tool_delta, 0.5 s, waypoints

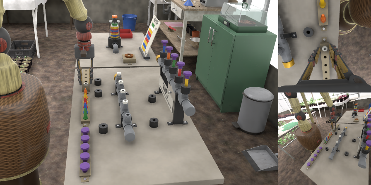R -240 639 1353, -1 100 -1, -99 -1 -14, 34. Camera 697, 2 46 89, 100 -4 0

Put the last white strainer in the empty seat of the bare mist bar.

R500500507500500500483
